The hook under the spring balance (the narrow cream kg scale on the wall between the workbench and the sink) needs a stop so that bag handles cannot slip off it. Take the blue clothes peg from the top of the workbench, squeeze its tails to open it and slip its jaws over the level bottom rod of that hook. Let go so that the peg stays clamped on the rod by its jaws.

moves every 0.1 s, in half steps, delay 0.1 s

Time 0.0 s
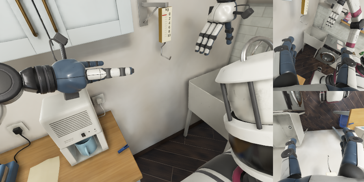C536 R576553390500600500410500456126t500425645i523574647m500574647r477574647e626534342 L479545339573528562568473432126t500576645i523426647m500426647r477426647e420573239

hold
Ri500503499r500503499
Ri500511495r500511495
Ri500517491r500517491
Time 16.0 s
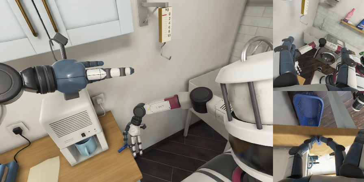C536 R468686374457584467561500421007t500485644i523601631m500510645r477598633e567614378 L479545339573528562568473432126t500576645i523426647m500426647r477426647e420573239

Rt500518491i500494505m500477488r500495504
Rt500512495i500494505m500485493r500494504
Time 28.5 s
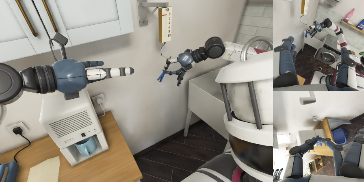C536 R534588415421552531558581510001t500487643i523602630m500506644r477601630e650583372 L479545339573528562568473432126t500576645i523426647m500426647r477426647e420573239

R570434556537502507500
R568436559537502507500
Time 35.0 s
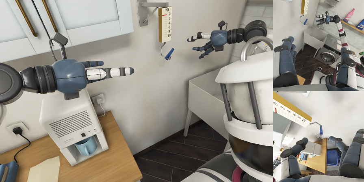C536 R567562426420528553554572543059t500461645i523601630m500538646r477601631e669590359 L479545339573528562568473432126t500576645i523426647m500426647r477426647e420573239

hold
hold
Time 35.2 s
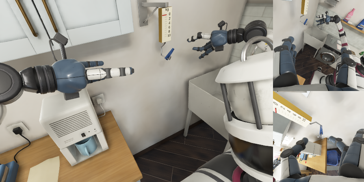C536 R567562426420528553554572543059t500461645i523601630m500538646r477601631e669590359 L479545339573528562568473432126t500576645i523426647m500426647r477426647e420573239

hold
hold
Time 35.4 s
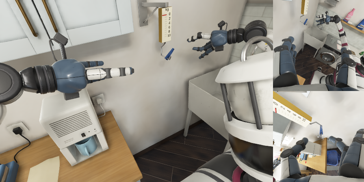C536 R567562426420528553554572543059t500461645i523601630m500538646r477601631e669590359 L479545339573528562568473432126t500576645i523426647m500426647r477426647e420573239

hold
hold
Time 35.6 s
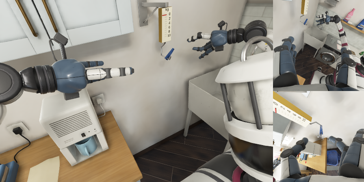C536 R567562426420528553554572543059t500461645i523601630m500538646r477601631e669590359 L479545339573528562568473432126t500576645i523426647m500426647r477426647e420573239

done
